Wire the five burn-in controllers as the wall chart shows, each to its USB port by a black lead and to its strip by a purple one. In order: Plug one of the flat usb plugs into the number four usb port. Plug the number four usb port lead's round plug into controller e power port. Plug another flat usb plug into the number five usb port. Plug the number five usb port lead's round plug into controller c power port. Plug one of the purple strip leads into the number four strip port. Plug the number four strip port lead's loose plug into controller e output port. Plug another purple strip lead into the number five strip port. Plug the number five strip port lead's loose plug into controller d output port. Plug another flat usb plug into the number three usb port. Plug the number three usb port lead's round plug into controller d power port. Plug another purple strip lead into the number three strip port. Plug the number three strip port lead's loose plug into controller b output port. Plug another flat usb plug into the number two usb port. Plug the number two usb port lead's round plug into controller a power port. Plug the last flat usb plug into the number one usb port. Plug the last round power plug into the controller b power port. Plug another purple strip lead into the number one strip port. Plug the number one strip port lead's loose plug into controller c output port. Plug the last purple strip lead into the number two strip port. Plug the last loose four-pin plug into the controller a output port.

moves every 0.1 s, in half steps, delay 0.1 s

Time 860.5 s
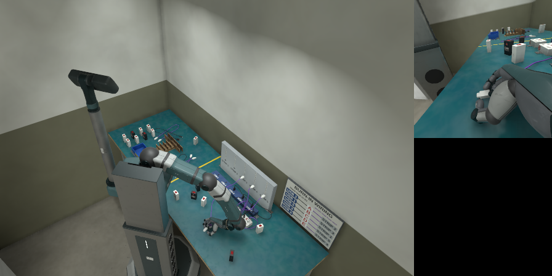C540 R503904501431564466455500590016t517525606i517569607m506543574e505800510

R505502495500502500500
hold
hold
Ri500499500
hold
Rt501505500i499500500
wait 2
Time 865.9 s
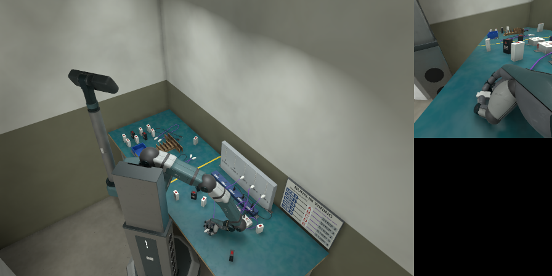C540 R503905500431564466456500590004t517535605i518562607m507545563e504803510

Rt501503499i500496499
Rt501504499
Ri501495498m500499500
Ri501495498
Rt501502499i501497498m500500502
Rt500498500i500500499m500498507
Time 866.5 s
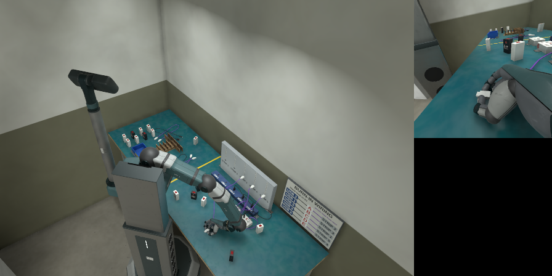C540 R503905500431565466456500590004t518535605i518562607m507545563e504803510

R500504500t500496501i500502500m500499510
Rt499495501i499502501m500499510
Rt500496501m499501508
Rm499501508
Rt500499500m499501506
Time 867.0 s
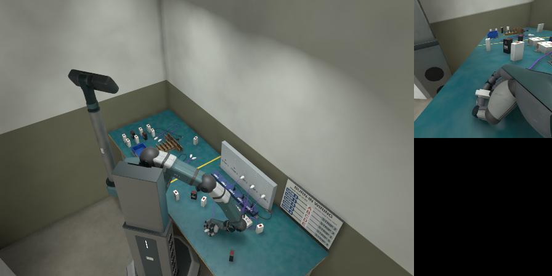C540 R504905500432565467456500590010t518529606i517565608m506543571e504803509

Rt500501500m500501506
Rt500501500m500501507
Rm500502507
Rm500502508
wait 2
R493504507t499495500i499503499m499502507
R495498507t499493501i499505499m499502507
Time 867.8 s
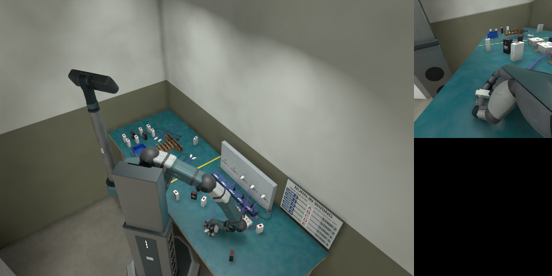C540 R504905500432565467456500590010t517529606i517566608m506543574e504802509

R495492505t499494500i499506499
R497490506i500503500
R502492512500496502500m500502502
R505498519500494500500i500499500m500502500
R504506515m500500497
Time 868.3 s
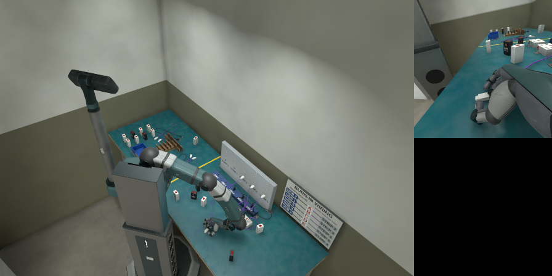C540 R504903502432564465454500589020t517524606i517571608m506546580e505800511

R501510506
R500512500m500499497
R500514500500500500500m500499497
Rm500499497
R500506500m501498498
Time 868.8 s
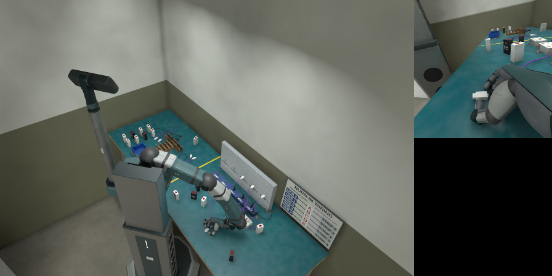C540 R504905503432564464453500588019t517523606i517570608m506545574e505802512

hold
Rm501498499
hold
Rt500501500
hold
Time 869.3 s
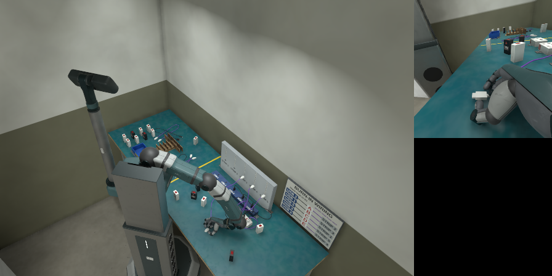C540 R504905503433565464453499588018t517523606i517570607m506543574e505802512

Rt500505500i500495500m500500501
hold
hold
Rt500502500i500495500
Rt500502500
Rt500502500i500495500
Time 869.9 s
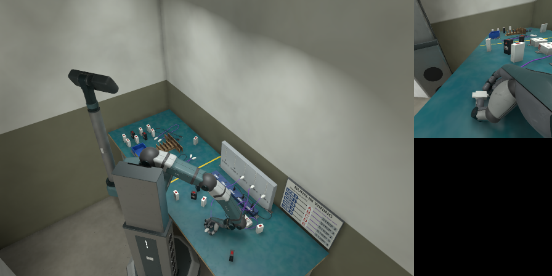C540 R504905502433565465453499588011t517528606i517565608m506544574e505802512

Rt500503500i501495500
Rt500504500i501495500
Rt500501499i500498499
Rt500503498i500496498m500500498
Rt500506497i501494497m500500497
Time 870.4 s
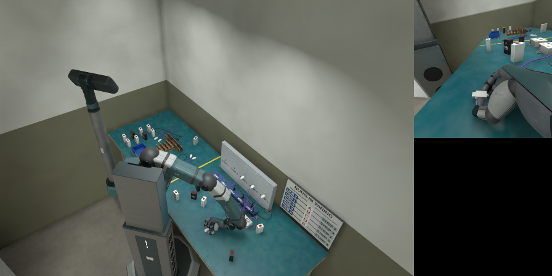C540 R504905502433565465453500588007t518530607i518560608m506544574e505802512

Ri501493497m500500497
Rm500500497
Rt501505498m500500497
Rm500500497
Ri501493497m500500497
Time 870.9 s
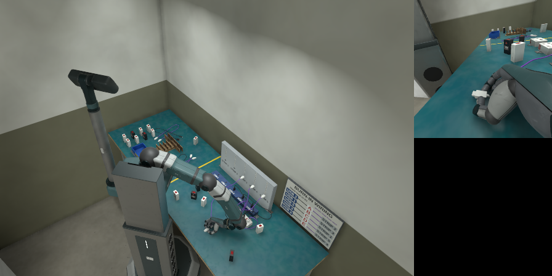C540 R504906502433565465453499588005t518532606i518559608m506544570e505803512

hold
Rt500505497m500500497
hold
hold
R500502500m501500497
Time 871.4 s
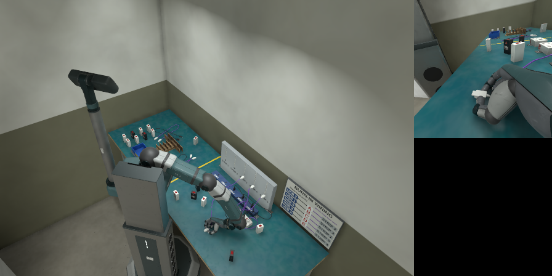C540 R504906502432565465453499588005t518532606i518559608m506545567e505803512

R500498500
R500496500
Rt500504498i501494498m500501497
Rt500503499i501496499m500500498
Rt500502499m500500501
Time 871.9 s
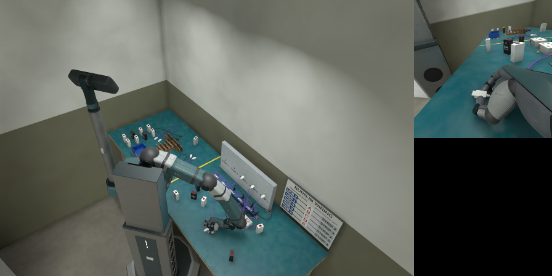C540 R504905502432565464453500588005t518532607i518559608m507545563e505802512

R500500500
R500498500t500505498i501494498m500499503
R500490500t500509495i501490495
R500482500t501514493i503486492m499500500
R500478500m500501498
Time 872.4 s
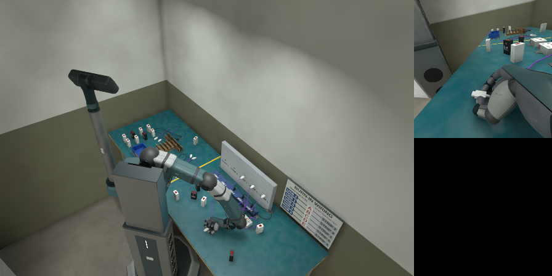C540 R504904503432564464453500588004t518532607i518559608m507544566e506799512

R500476500
R500478500m500500498
R500484500
R500492500
hold
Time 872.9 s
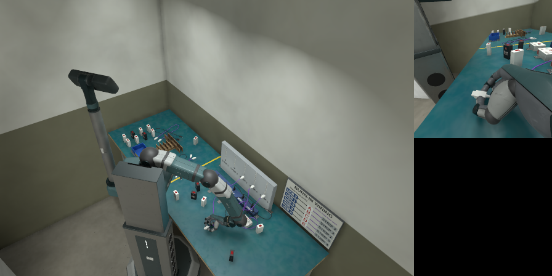C540 R504899503432564464453500588004t518532607i518559608m506545563e507794511

hold
hold
R500492502498500498500
R503480505497498491500
R504462511496496485500
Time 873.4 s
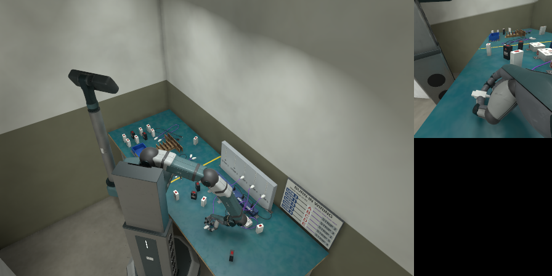C540 R504897503434566463453502588004t518532607i518559608m506544563e507790512

R508448515495494479500t501516491i503485491m500501499
R509432518492494472500
R511424520491492468500t502518489i504482489
R511426520491494466500t502521488i504480487
R511436520489496468500t502523485i505478484
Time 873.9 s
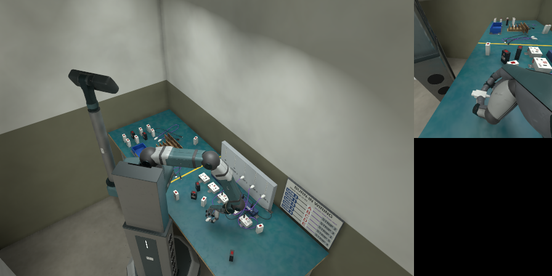C540 R508880508455577455450521584005t519533607i518558609m506545562e507759518

R514448516489500470500t502521487i505480486
R516460515487504469500t501517490i504483489
R518472513487508469500t501514493i503486492
R520478511487512469500
R520480511487512467500
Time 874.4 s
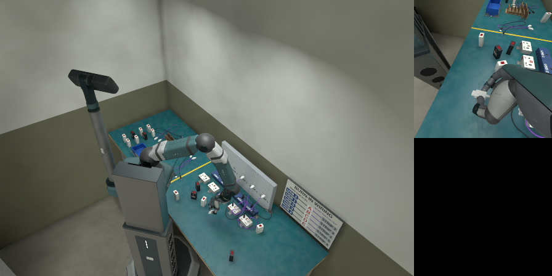C540 R513871512475581446464544582005t519533607i518558609m506545562e500739524

R520480513489512468500
R518480513491512468500
R518480513491512468500
R520482513493514466500
R520482515493514466500
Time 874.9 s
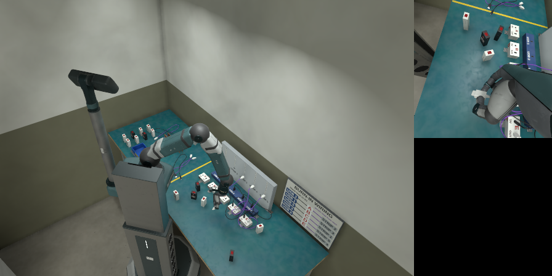C540 R519866516493580441489558581005t519533607i518558609m506545562e493727528

R517480517495514467500
R519480517497512467500
R521480522499512467500
R521482530499510467500
R523482544501504468500
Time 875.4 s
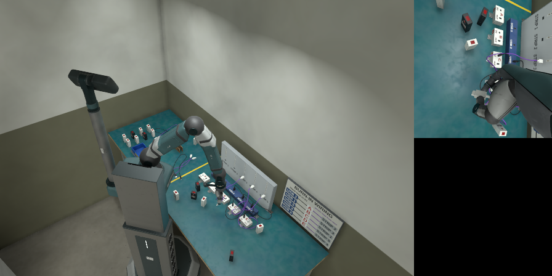C540 R525861521510579439516559579005t519533607i518558609m506545562e486720532

R524482561503500470500
R525484579505494472500t501516491i503484490
R523484595507490473500t501519489i504482488
R519484605508486475500t501521487i504480486
R515484608510486475500t502524485i504477484
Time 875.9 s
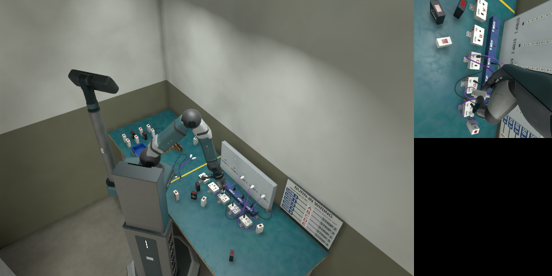C540 R532856542533576444525550583005t518533607i518559609m506545562e483717543

R510484611512486476500t503526482i506476481
R502484610514486478500t503528480i506474479
R496484611513484480500
R492486612515484480500
R486486611517484481500t503529479i506473478
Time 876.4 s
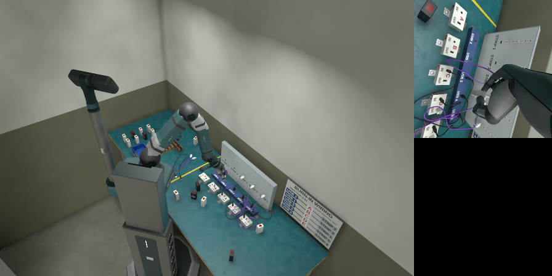C540 R534852570554573459522535591004t518533607i518559609m506545562e479716556

R480486610519484481500
R474486609519484483500
R470488607521484485500
R464488606520484487500
R461488603522484487500
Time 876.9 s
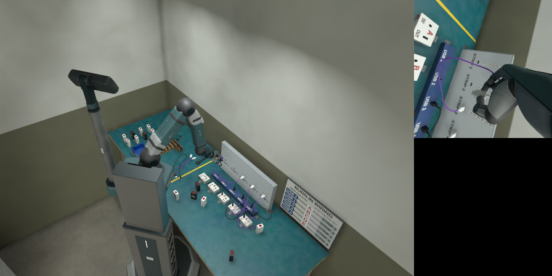C540 R529848597569570479513516598004t518533607i519559609m506545562e475718568

R455486602522482487500
R451488599522482489500
R446488596522482491500
R442488592524482492500
R446490582521484493500
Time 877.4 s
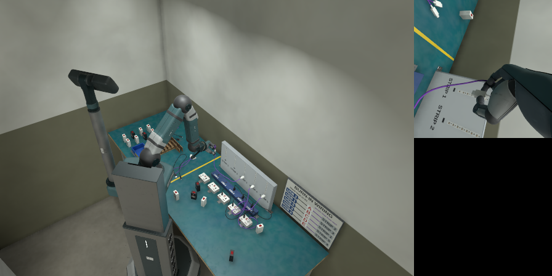C540 R517844623576564504499495600004t518533607i519559609m506545562e469721580

R450492569519486495500
R461494550512490498500
R474496532509492497500t503526481i506474480
R487498516t502523485i505477484
Rt501520488i504480487m500500498
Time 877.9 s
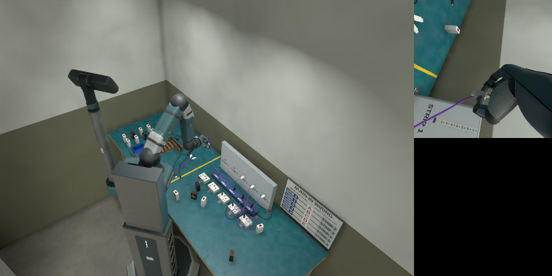C540 R509842635578561517491485598004t518533607i518559609m506545562e466724587

R498500502t501516491i504484490
Rt501515491i503484490m500500499
Rm500500501
B498500501
B490500503
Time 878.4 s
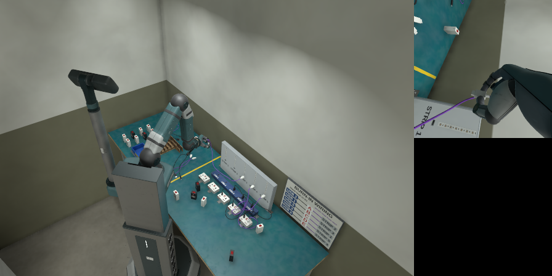C540 R509842635577561517490485598004t518533607i520558609m506545562e465724587

B479500504
B467500502
B457501500
B448501503
B441501506
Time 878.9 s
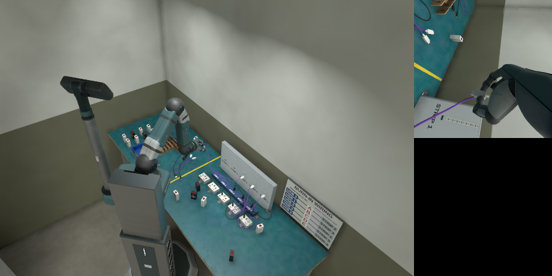C540 R501842624577561520486485598004t518533607i520558609m506545562e460724576

B436501510
B433501512
B431501515
B431501516
B433501517
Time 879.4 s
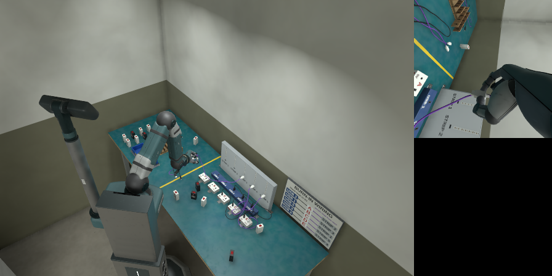C540 R488842591575561525480485597004t518533607i520558609m506545562e449724538

B438501517
B445501517
B452501516
B461501514
B471501511
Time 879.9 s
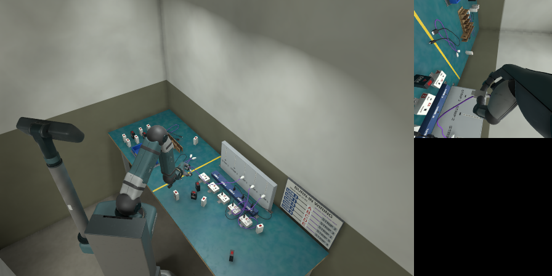C540 R479842566574561528475485596004t518533607i520558609m506545562e443724512

B483501507
hold
hold
hold
Rt502515492i501485491m500500501
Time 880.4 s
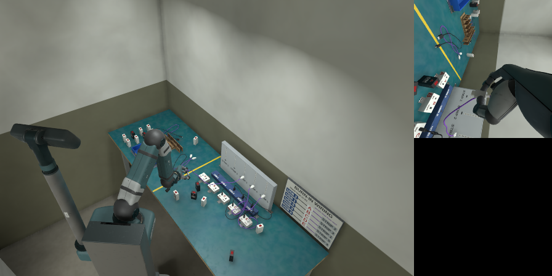C540 R477842564574561529474485595004t518533607i520558609m506545562e442724508

hold
hold
hold
B500500500
R502500498
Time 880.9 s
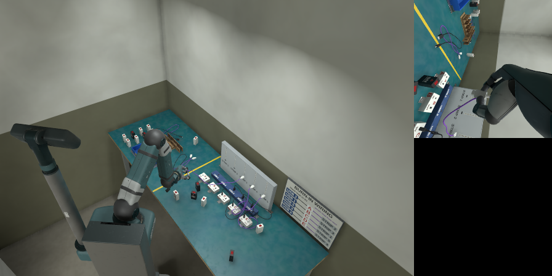C540 R477842563574561529474485596004t518533607i519558609m506546563e442724508

R511500492500502500500
R523500484500506500500
R540500468500512500500
R556500453500516500500
R571500439500522500500
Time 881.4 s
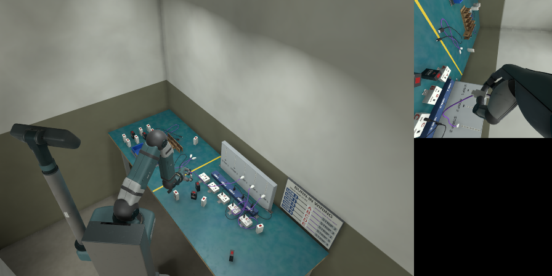C540 R485842557576561523482485597004t518533607i519558609m506546563e446724506

R579498428500524500500
R578498420500526500500t502516492
R575500417500526500500t503519489i503483489
R566500422500524500500t503521487i504481487
R554500432500520500500t503524485i504479485
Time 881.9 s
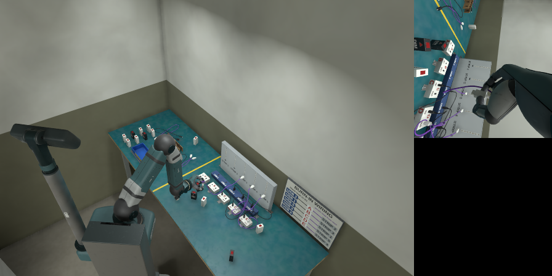C540 R503842537578562507503485599004t519533607i518558609m506546563e457723497

R537500449498514498500t503526483i506477483
R524500467498508498500t502524485i505479485
R513500484t501520488i504482488m500500499
R505500493500502500500t499516491i503485491
Rt499515491
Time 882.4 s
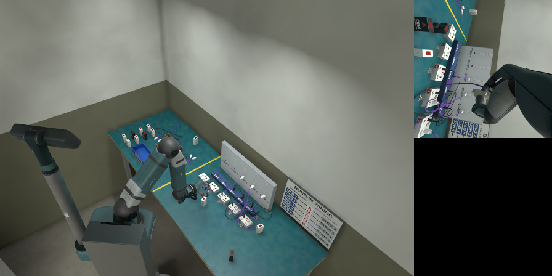C540 R509842529579561501510485598004t520533607i518558609m506546562e460723493

hold
R500500500
hold
B501500502
B509500511
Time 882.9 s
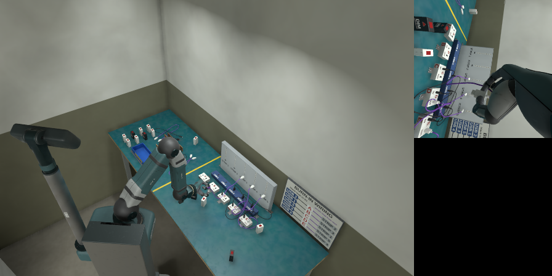C540 R509842529579561501510485598004t519533607i519558609m506545562e460723494

B523501526
R499502506 B537501542
R498502510 B548502554
B556503563
R498498500 B558503567
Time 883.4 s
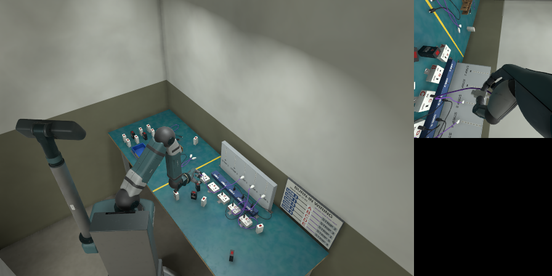C540 R492842564578561514494485599004t519533607i519558609m506545562e449723521

B555503564
R498500500 B548502557
B537501543
R501498496 B522501526
R503498496
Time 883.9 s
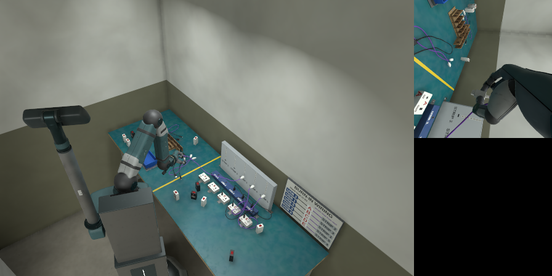C540 R467842599574561528476485596004t519533607i519558609m506545562e433723549

R503498494
hold
hold
hold
hold
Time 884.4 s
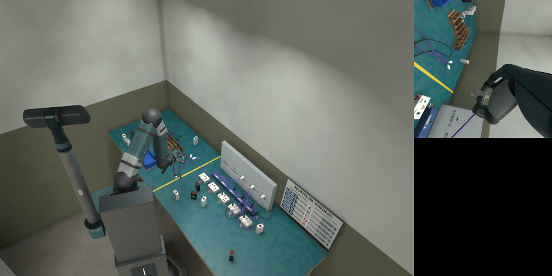C540 R467842599574561528476485596004t519533607i519558609m506545562e433723549

hold
hold
R507500495500502500500
R518500487500506500500
R534500475500510500500
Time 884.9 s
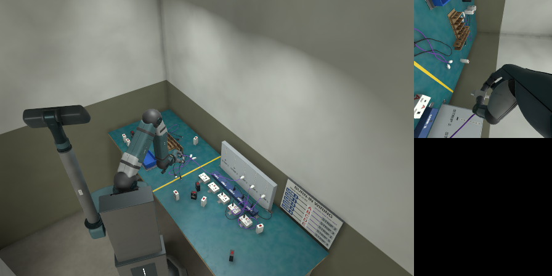C540 R468842598574561527477485596004t519533607i519558609m506545562e433723548

R549500463500514500500
R563500452500518500500
R573500439500522500500
R574500431500524500500
R573498427500524500500t501518489i503482488m500500501
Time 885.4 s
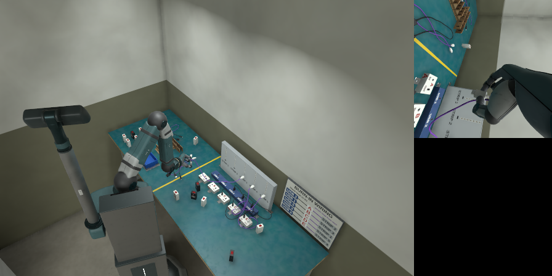C540 R484842584578561514494485599004t519533607i519558609m506545562e443723542

R569498424500524500500t501521487i503480486
R566500422500524500500t502524485i505478484
R564500417498524500500t502526483i505476482
R561500415498524500500t503528480i506474479
R557500412500524498500t503529479i507473478
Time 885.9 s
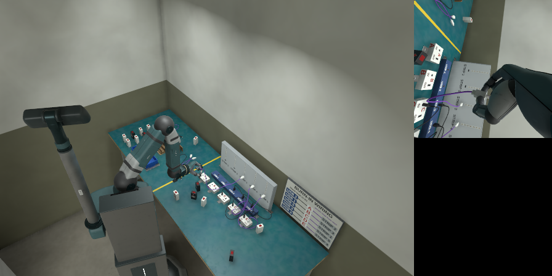C540 R501842563579562497515485598004t519533607i518558609m506546563e452723532

R553500411500524498500
R548500409500524500500
R543498410500524500500
R536498417500522500500
R528500430500518500500
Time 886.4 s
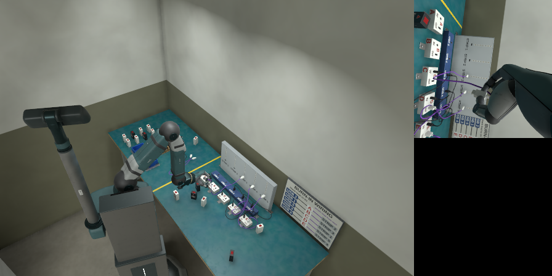C540 R512842541577561481536484592004t519533608i518558609m506546563e459723521

R519500448498512500500
R511500467498508500500t502526482i506475481m500500499
R505500483t502523485i505478484m500500498
Rt501519488i504481487
Rt500516491i503484490
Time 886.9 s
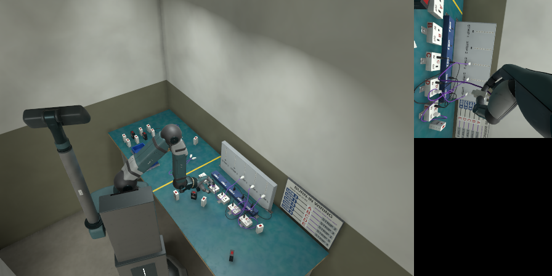C540 R514842533575561475541485590004t519533608i518558610m506546561e461723517

hold
hold
Rm500500501
hold
hold
